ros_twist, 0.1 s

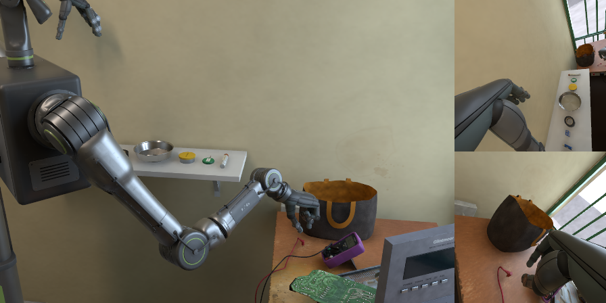R 760 -340 90, 14 -14 -98, 97 -18 17, 6, tips 18 38 148, 18 73 150, 8 52 89, -12 48 78, -26 47 70. L 339 368 661, 0 0 -100, -100 0 0, 114, tips 18 13 147, 25 -124 148, 5 -124 149, -15 -125 145, -33 -123 122. Camera -229 -1247 889, 55 74 -38, 80 -60 0

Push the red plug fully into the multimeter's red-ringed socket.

right_twist: {linear: {x: 0.018, y: 0.018, z: -0.064}, angular: {x: 0.09, y: 0.09, z: 0.04}}
right_gripper: {position: 0.006}
right_thumb: {thumb_x: 0.000, thumb_y: 0.000, thumb_z: 0.000}
right_index: {index_x: 0.000, index_y: 0.000, index_z: 0.000}
right_middle: {middle_x: 0.000, middle_y: 0.000, middle_z: 0.000}
right_ring: {ring_x: 0.000, ring_y: 0.000, ring_z: 0.000}
right_little: {little_x: 0.000, little_y: 0.000, little_z: 0.000}
left_twist: {linear: {x: -0.006, y: 0.004, z: 0.000}, angular: {x: 0.00, y: 0.00, z: 0.00}}
left_gripper: {position: 0.114}
left_thumb: {thumb_x: 0.000, thumb_y: 0.000, thumb_z: 0.000}
left_index: {index_x: 0.000, index_y: 0.000, index_z: 0.000}
left_middle: {middle_x: 0.000, middle_y: 0.000, middle_z: 0.000}
left_ring: {ring_x: 0.000, ring_y: 0.000, ring_z: 0.000}
left_little: {little_x: 0.000, little_y: 0.000, little_z: 0.000}
